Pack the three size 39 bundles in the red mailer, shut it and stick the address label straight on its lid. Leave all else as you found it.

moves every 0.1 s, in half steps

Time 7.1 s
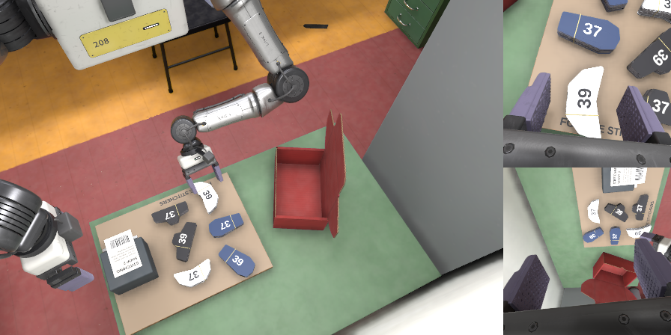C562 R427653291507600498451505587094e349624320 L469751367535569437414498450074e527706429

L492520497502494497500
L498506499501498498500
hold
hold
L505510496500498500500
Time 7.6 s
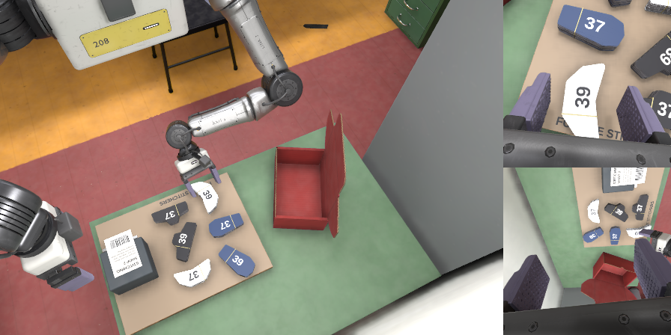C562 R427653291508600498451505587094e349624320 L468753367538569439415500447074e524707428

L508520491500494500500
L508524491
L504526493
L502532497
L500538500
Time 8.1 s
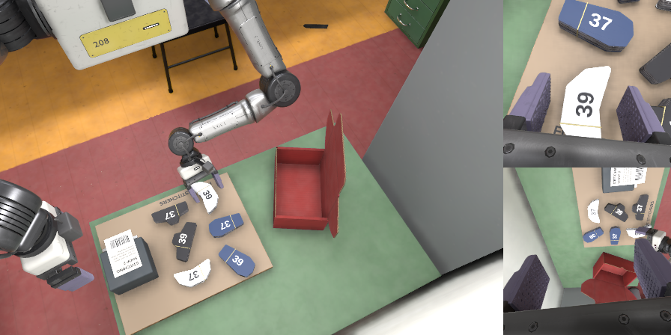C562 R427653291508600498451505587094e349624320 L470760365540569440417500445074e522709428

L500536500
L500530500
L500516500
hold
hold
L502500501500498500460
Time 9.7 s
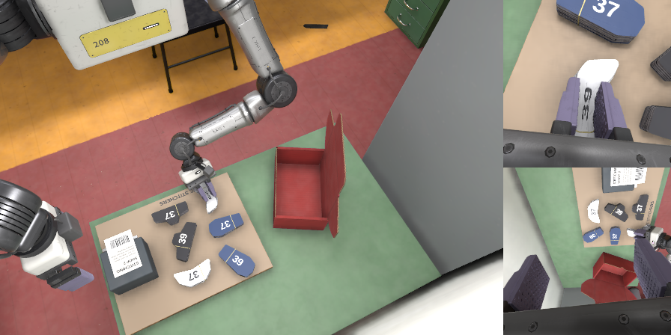C562 R427653291508600498451505587094e349624320 L469766365540569440417500444019e520710429

hold
L500474500500500500496
L500444500e519482488
L504426498500502500500
L508424498502504501500
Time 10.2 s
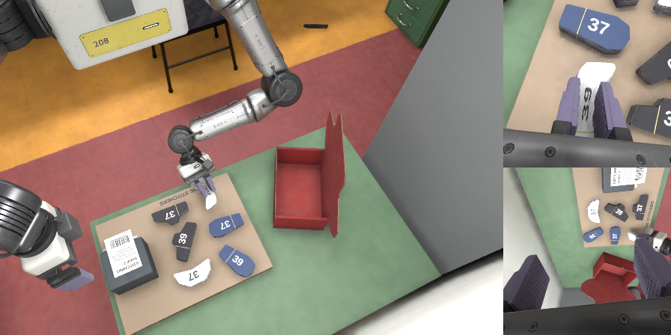C562 R427653291508600498451506587094e349624320 L470754365539569440416500445019e523707427

L521438497502506501500
L538454496502508501500
L561468489500512500500
L581476487502516501500
L596486487502516501500
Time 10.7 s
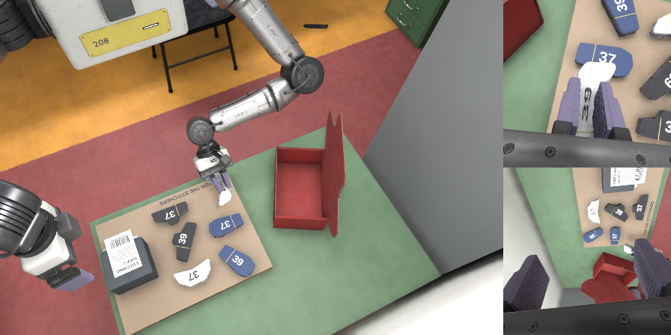C562 R427653291508600498451505587094e349624320 L482744363533570437412500453018e537697430

L606490486502518501500
L608492483503518502500
L610488482503516502500
L607486480503516502500
L605484479502516501500
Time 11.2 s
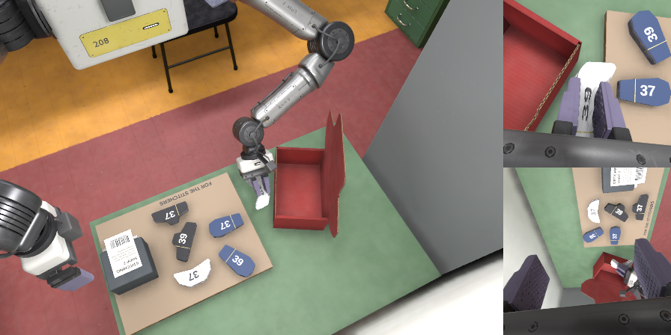C562 R427653291508600498451505587094e349624320 L513741358521573435405500469018e555680442

L595488484503514499500
L582498493504514500500
L571512507504516500500
L567524518504518500500
L561542527506520501500
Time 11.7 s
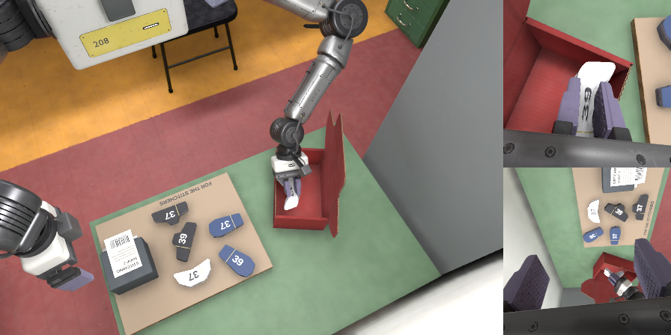C562 R427653291508600498451505587094e349624320 L533744359511575435401500483018e562669450

L552556526506520501500
L534566517504514500500
L518574504502508501500
L503580495
L499576490
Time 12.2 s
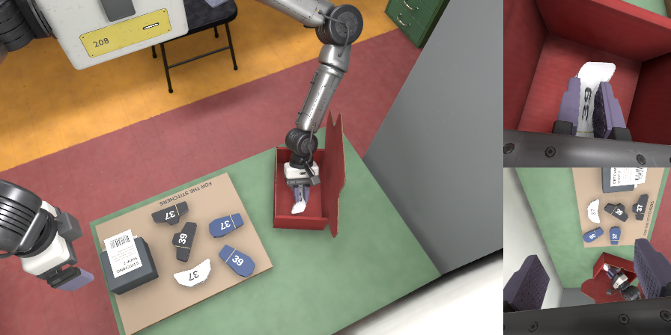C562 R427653291508600498451505587094e349624320 L540763361504577436400499492018e560673450

L500558493
L499538497
L502518501
L500506500
hold
hold
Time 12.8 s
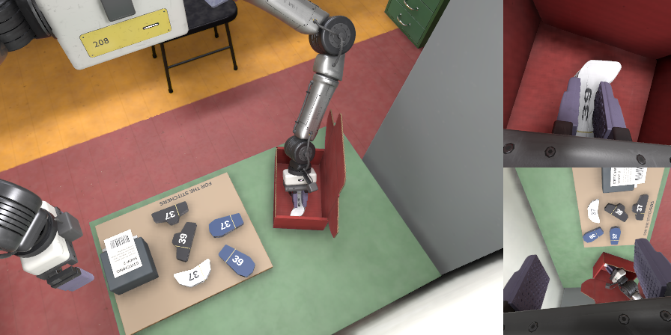C562 R427653291508600498451505587094e349624320 L540770360505577436400500492018e557680448

L500500500500500500540
L500500500500500500540
L500500500500500500540
L500500500501500498540
L500500500501500498540
L500500500500500500531
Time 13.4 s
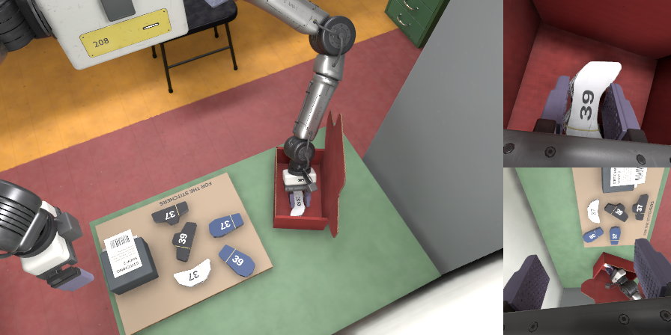C562 R427653291508600498451505587094e349624320 L540770360505577436400500492042e557679447

L500500500
hold
hold
hold
L500496500
L501474503
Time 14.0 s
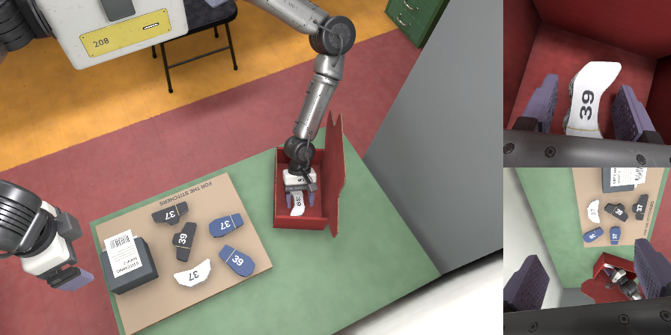C562 R427653291508600498451505587094e349624320 L540769360505577436400500492060e557679448

L500446504
L500422507
L497412508500498500500
L486418500497494501500
L470432491497490501500
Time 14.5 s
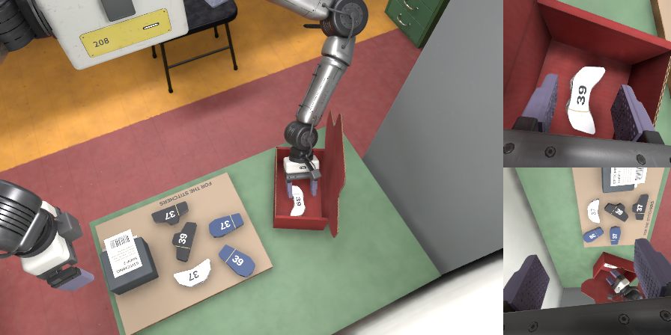C562 R427653291508600498451505587094e349624320 L539751362507576436400500490060e563668452

L454446476496486500500
L445456468494484499507
L432472465494492499500
L424488464494502499511
L414504465493512500500
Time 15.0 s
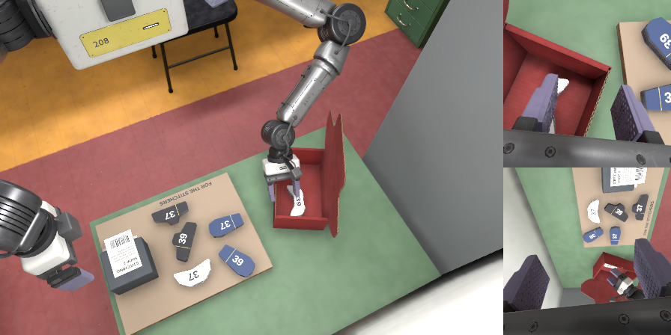C562 R427653291508600498451505587094e349624320 L523741354512573433402500482063e560671445

L405514467494520501512
L400520468496524500500
L397520468494526499504
L394516469494524501500
L394508466494518501500e457526437
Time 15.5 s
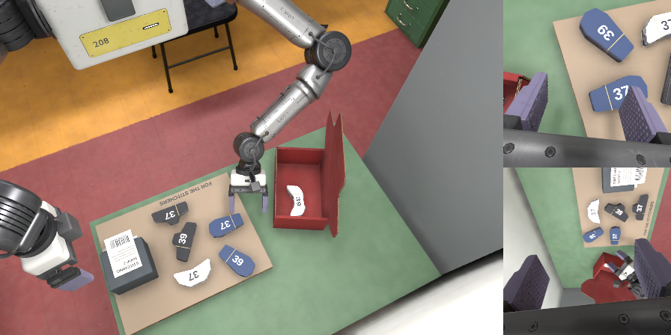C562 R427653291507600498451505587094e349624320 L497745345498570428400500503079e551681432

L395500465496514500500e452524434
L395496465497512501500
L396498466497508501500
L398496467497506501500
L403500467497506501500
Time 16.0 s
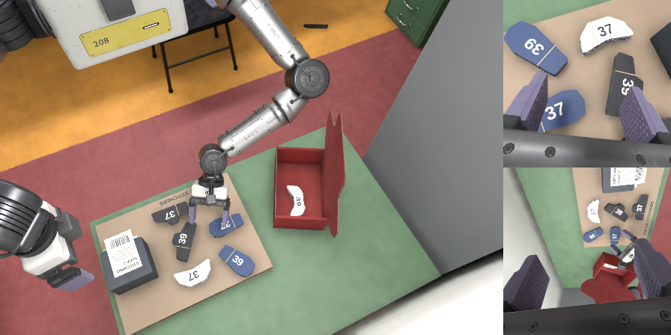C562 R427653291507600498451505587094e349624320 L469745336491567427401500512079e537688415

L413508469497508501500
L429518477497508501500
L445526482497506501500
L464532489497504501500
L480532494498504499500
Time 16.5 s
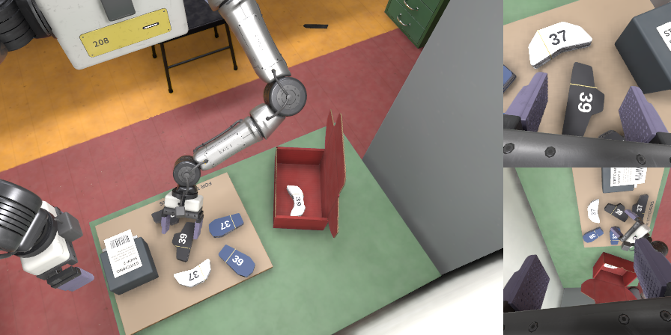C562 R427653291507600498451505587094e349624320 L452750330487566426402500518079e523693407

L493522500500504500500
hold
hold
L501500498
hold
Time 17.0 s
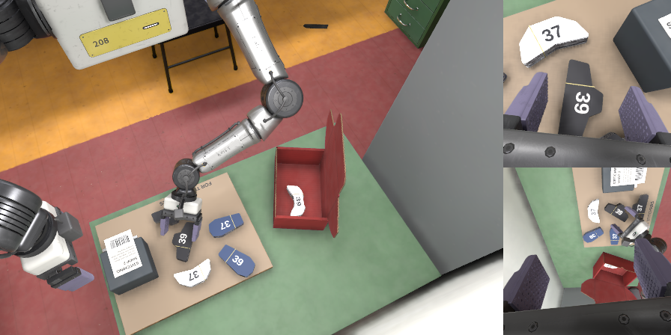C562 R427653291508600498451505587094e349624320 L451753330485566426402500519079e522695407

L499502497
L497514493
L495528490
L495540492
L498544496
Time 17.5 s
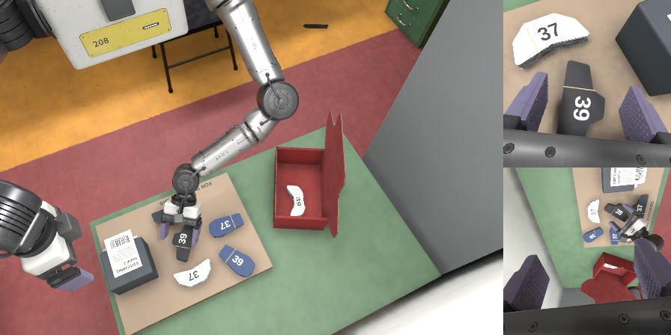C562 R427653291507600498451505587094e349624320 L450758328485565426402500519079e518697407

L500544500
L500538500
L500524500
L500508500
hold
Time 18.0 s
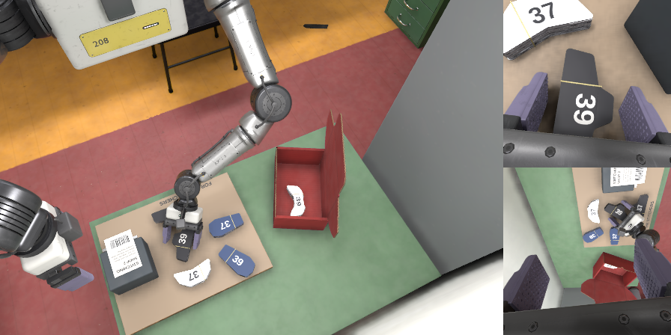C562 R427653291508600498451505587094e349624320 L450766328485565426402500519079e515700408

L500500500500500500460
L500500500500500500460
L500500500500500500460
hold
hold
L500500500500500500460
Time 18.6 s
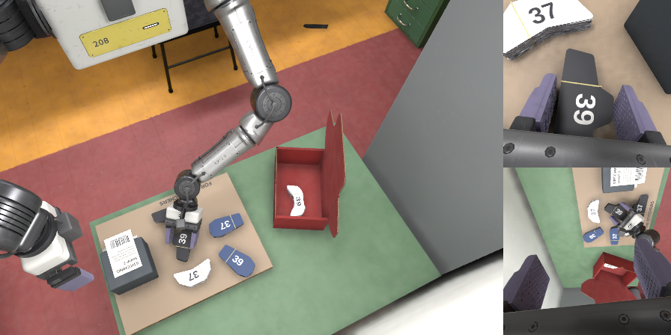C562 R427653291508600498451505587094e349624320 L450766328485565426402500519058e515700408

L500500500500500500460
L500500500500500500464
hold
hold
hold
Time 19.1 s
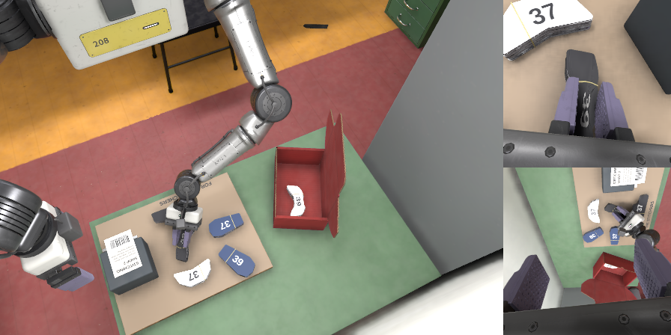C562 R427653291508600498451505587094e349624320 L450765328485565426402500519021e515700408

hold
hold
L500500500500500500495
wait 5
L500472500500498500500
L500444500
L503428499500498500500
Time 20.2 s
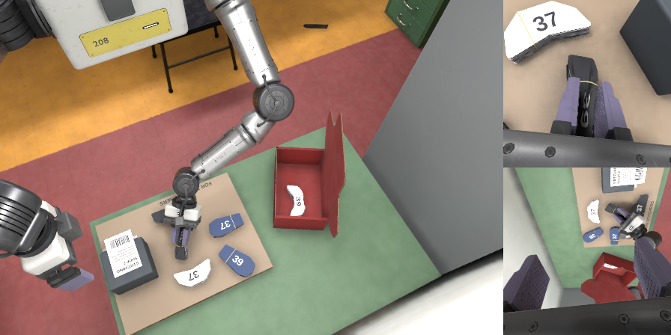C562 R427653291507600498451505587094e349624320 L450762328486565426402500519019e517698407

L509430501500496500500
L525442506500494500500
L542458512500492500500
L564474519503488499500
L582484523503486499500
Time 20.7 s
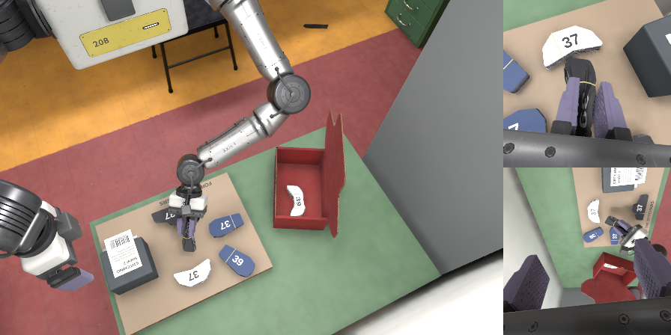C562 R427653291508600498451505587094e349624320 L459747331491566425401500512019e527691409

L599494527501486498500
L607500532501486498500
L611502534503486499500
L609500533503484499500
L608496535500484500500
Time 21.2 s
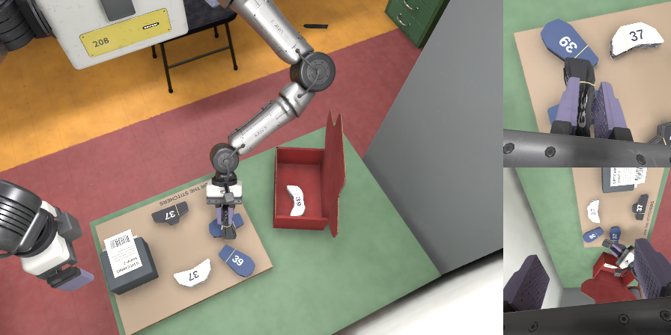C562 R427653291508600498451505587094e349624320 L484746338500567426400501500019e543686423

L608492539500484500500
L608486542500482500500
L607480541500482500500
L602478545498486499500
L600482548500488500500
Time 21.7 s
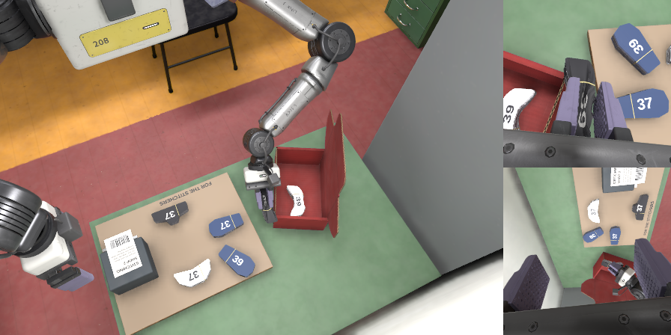C562 R427653291508600498451505587094e349624320 L514742350512567427401500484019e556677441

L592494548
L586508544502504501500
L574528540504514500500
L565544536504518500500
L544556523504516500500
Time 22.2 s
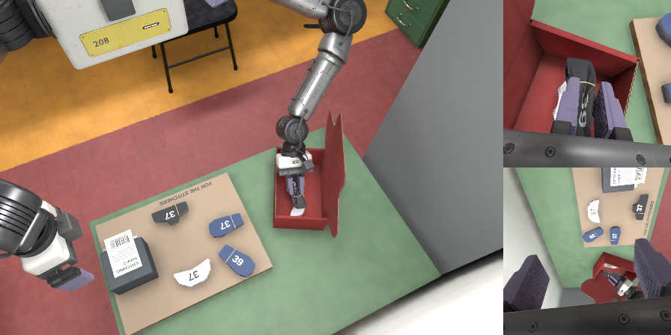C562 R427653291508600498451505587094e349624320 L534744360509569428401500488019e562670456

L527564510504510500500
L512570496502506501500
L504570490
L499554494
L499534497
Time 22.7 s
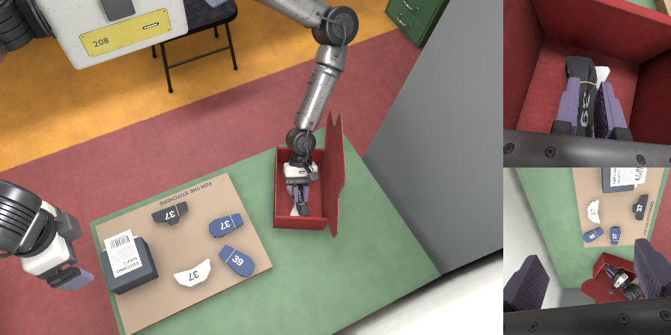C562 R427653291507600498451505587094e349624320 L540762361503570429400500495019e558678453

L500516500
L500506500
hold
hold
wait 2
L500500500500500500540
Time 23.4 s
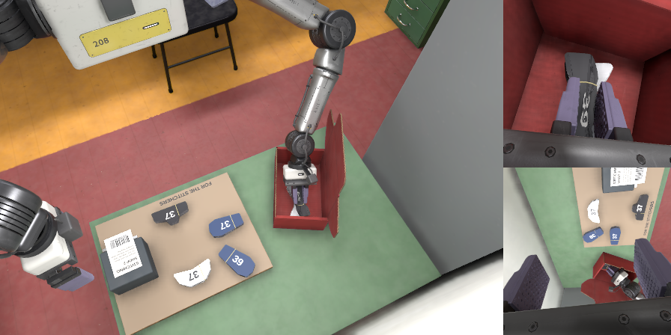C562 R427653291508600498451505587094e349624320 L539765361504570429400500494019e557680453

L500500500500500500540
L500500500500500500540
L500500500500500500532
hold
hold
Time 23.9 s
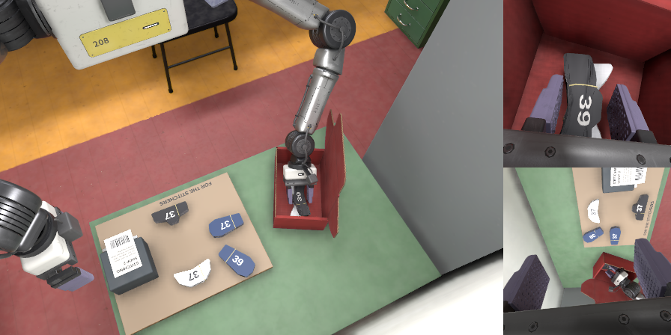C562 R427653291508600498451505587094e349624320 L539765361504570429400500494055e557680453

hold
hold
L500484500
L501456503
L501434506
